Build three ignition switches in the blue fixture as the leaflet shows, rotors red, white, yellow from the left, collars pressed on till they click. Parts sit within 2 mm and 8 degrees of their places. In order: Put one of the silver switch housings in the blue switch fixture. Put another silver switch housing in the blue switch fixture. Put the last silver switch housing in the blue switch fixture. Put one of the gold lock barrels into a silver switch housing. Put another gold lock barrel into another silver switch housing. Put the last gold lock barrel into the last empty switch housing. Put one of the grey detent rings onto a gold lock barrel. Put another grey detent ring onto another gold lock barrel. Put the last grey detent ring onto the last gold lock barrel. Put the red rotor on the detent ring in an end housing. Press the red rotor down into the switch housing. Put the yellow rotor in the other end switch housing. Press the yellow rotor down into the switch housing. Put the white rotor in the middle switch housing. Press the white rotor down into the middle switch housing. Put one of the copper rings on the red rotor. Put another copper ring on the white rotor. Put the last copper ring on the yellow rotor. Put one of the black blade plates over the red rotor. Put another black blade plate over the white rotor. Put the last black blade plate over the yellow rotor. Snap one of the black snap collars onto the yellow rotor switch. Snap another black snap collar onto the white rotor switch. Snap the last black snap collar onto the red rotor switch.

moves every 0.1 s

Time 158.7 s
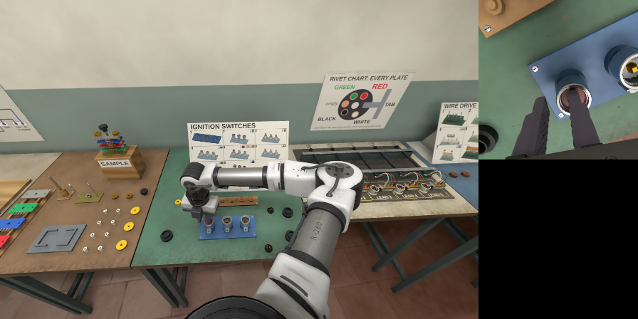C541 R470661345500600500599500483021e554582320

R500492501
R495487505500499500500
R489487509500496500500
R477492519500492500500
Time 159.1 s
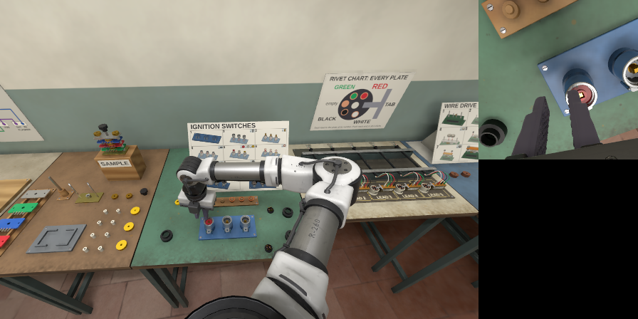C541 R467657347500600500599500487021e553580321

R467497529500488500500
R459500535500486500500
R457500537500485500500
R456499537500485501500
